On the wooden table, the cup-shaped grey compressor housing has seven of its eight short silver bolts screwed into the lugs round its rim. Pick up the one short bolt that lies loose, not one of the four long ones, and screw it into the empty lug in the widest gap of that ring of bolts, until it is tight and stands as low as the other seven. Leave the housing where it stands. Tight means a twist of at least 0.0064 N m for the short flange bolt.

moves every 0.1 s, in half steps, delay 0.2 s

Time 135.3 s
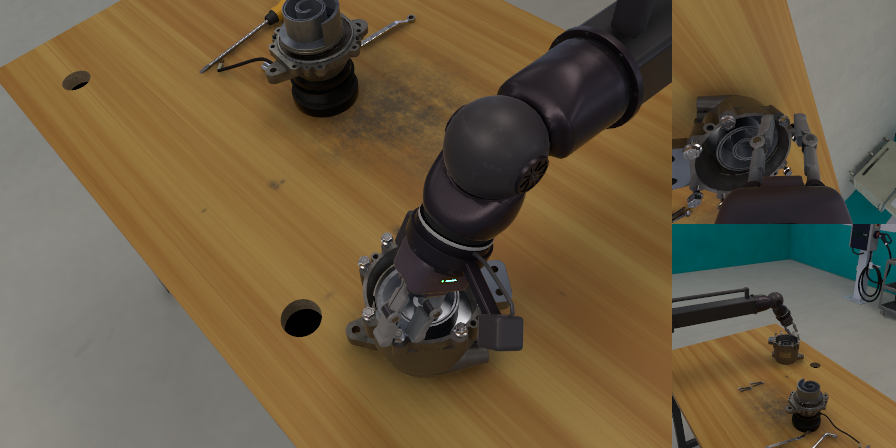C554 R500629314460587470426450455022e539586344

R500500500523450517500
R500500500512474510500
R500500500505490503500
hold
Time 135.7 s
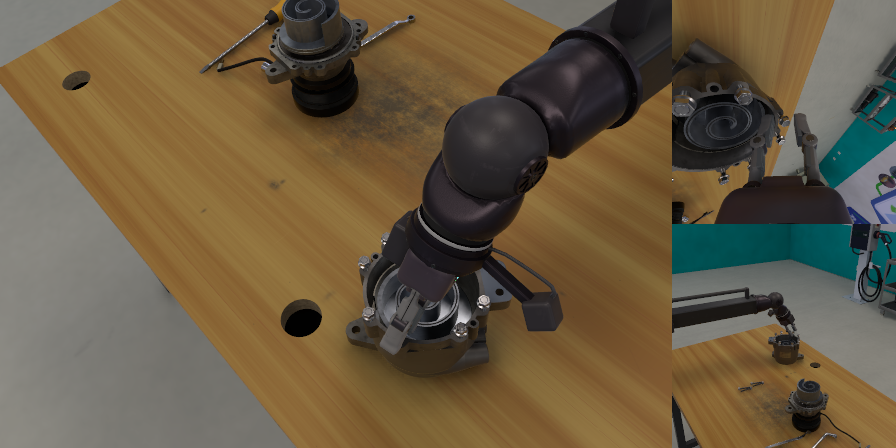C554 R500629314460587470461455420022e539586344

hold
hold
R500498500500500500485
hold
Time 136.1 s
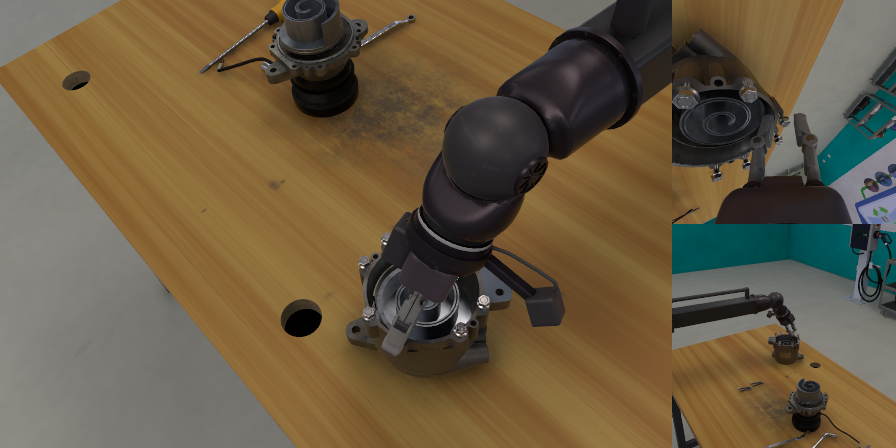C554 R500629314461587470463456419022e539586344

hold
hold
hold
hold
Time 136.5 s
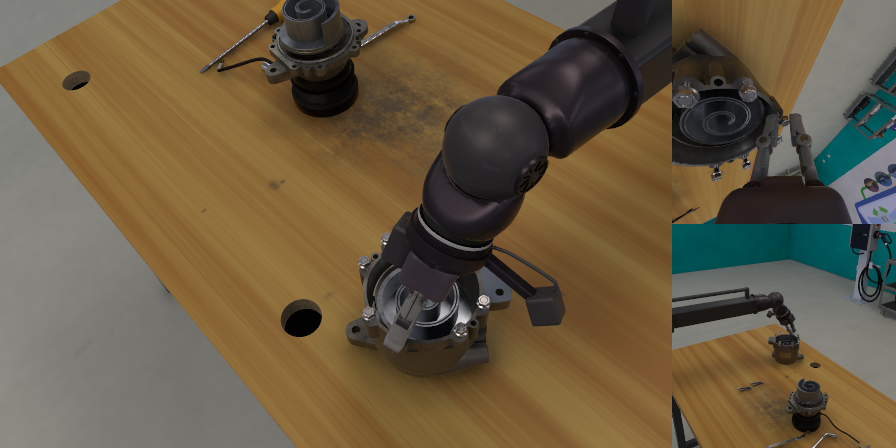C554 R500629314461587471463456418012e539586344

R500500500493514496500
R500500500481542485500
R500500500471562479500
R500500500467570477500
R500500500467570477500
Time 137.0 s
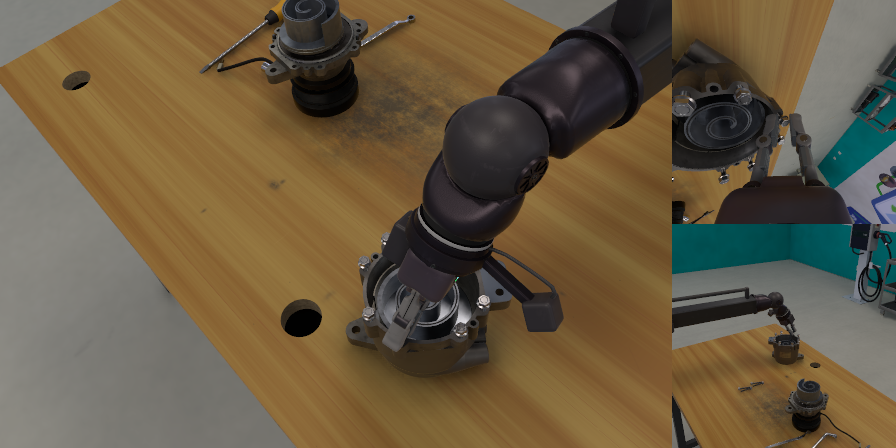C554 R500629314461587471444452433012e539586344

R500500500467570477500
R500500500467570477500
R499500502467570477500
R501500503467570477500
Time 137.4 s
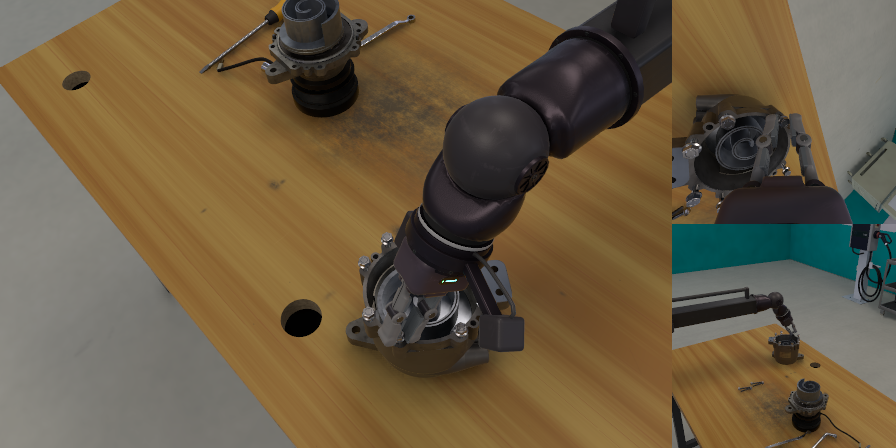C554 R500628314460587470412454484012e539586344

R501500503468572475500
R501500503475558480500
R502500501488530490500
R502500501497508498510
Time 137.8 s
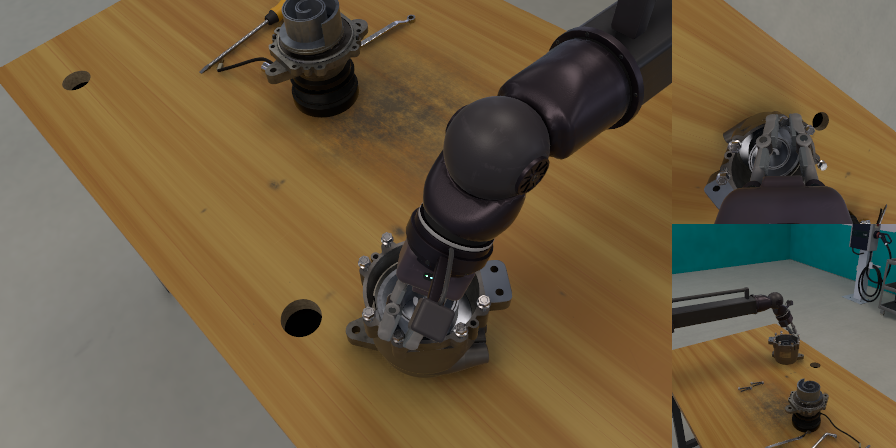C554 R500629314460587470412473540012e539586344

hold
hold
hold
hold
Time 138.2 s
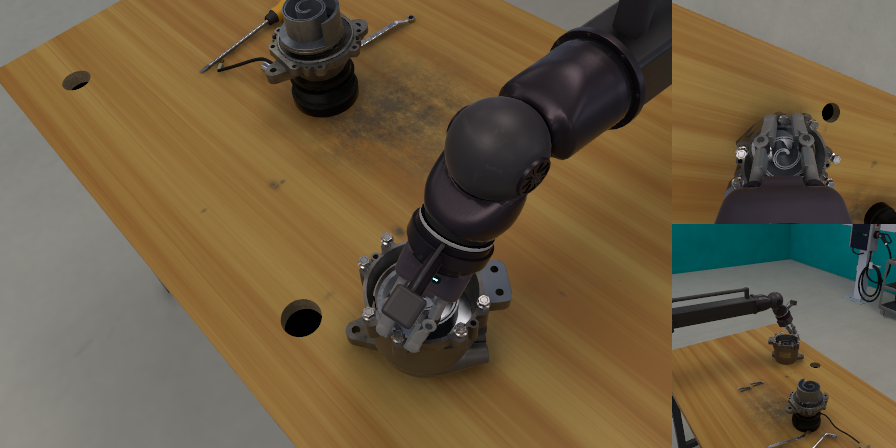C554 R500629314460587471415477548022e539586344

hold
R499496502
R499484502e497484501
R500468500e499468502
R500452500e502460501
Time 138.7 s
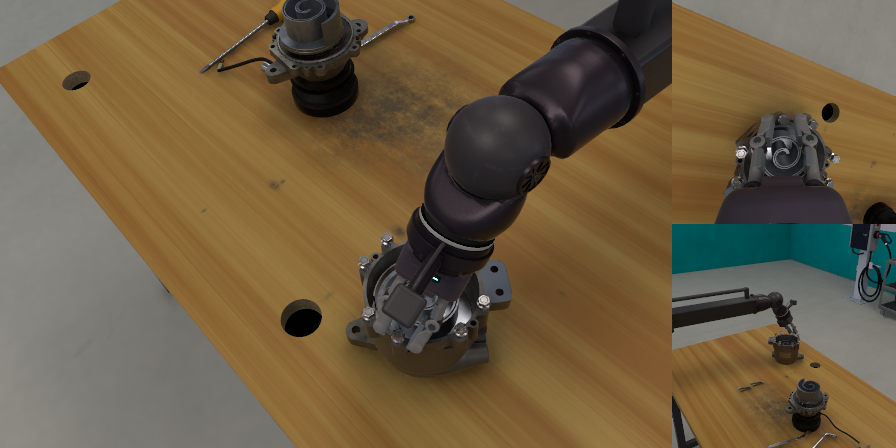C554 R500627314460587471415477547022e539585344

R500444500e502456504
R500444500e502456504
R500446500e501456503
R500456500502500497500e497456498
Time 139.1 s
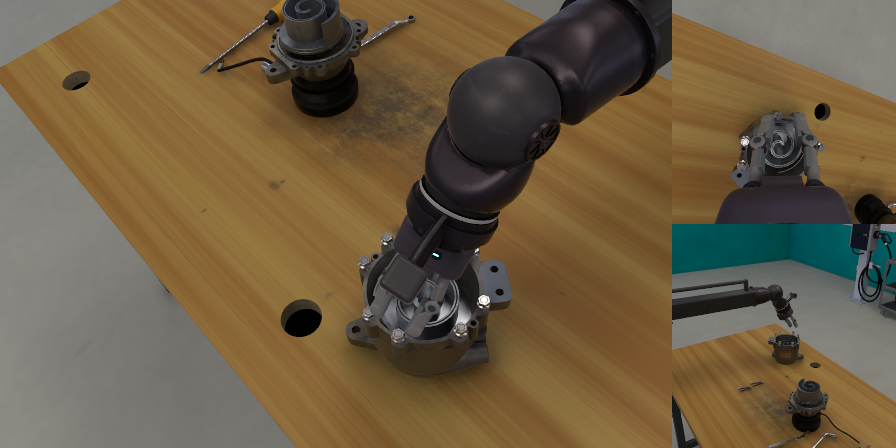C554 R500617314459586470415476548022e540575345

R500470500e495468497
hold
hold
hold
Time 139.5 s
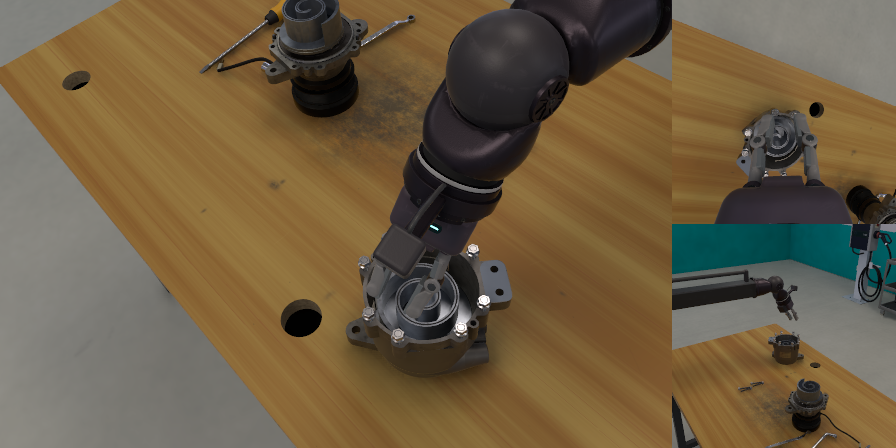C554 R500611314460587471415477547022e539568344

hold
hold
hold
hold
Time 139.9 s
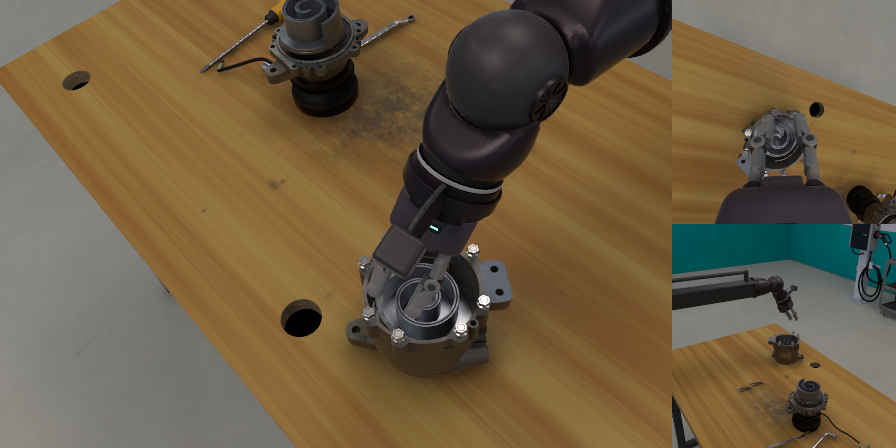C554 R500611314460587471415477547022e539569344

hold
hold
hold
hold
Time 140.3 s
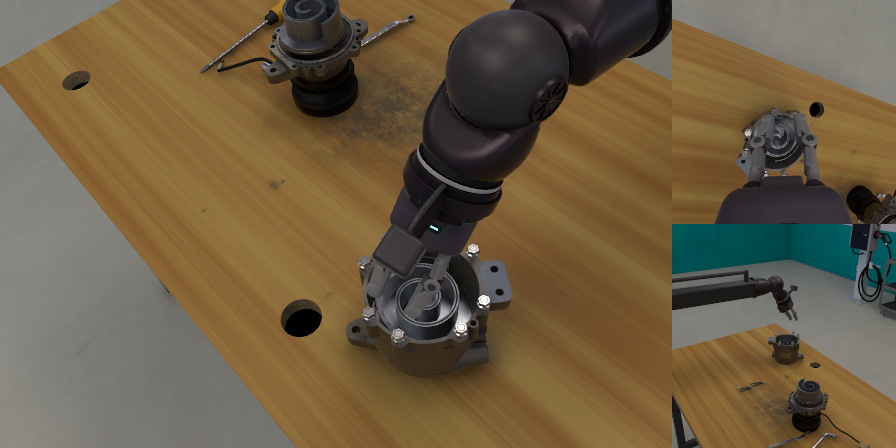C554 R500611314460587471415477547022e539569344

hold
hold
hold
hold
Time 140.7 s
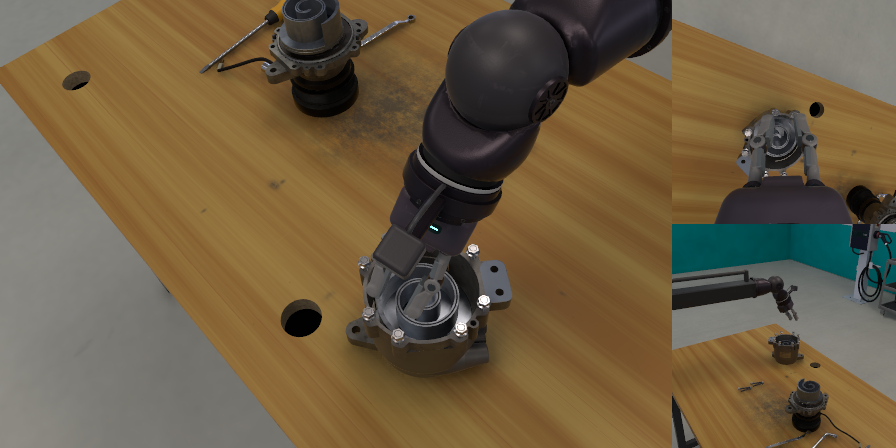C554 R500611314460587471415477547022e539569344

done
